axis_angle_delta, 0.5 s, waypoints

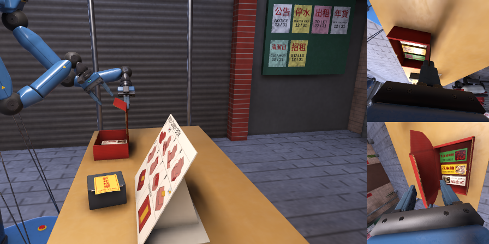R 512 -18 281, 59 0 -81, -81 0 -59, 61. L 608 171 192, 0 -53 -85, 100 -1 0, 2. Base. Camera 637 -1332 502, 19 95 -26, 98 -19 1

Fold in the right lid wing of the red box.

right position: 2.1 -12.2 -1.8; rotation: 0.63 0.75 0.20 14.6; gripper: 4.4
left position: 0.0 0.0 0.0; rotation: -0.53 -0.77 -0.35 0.1; gripper: 0.0
base: 0.0 0.0 0.0
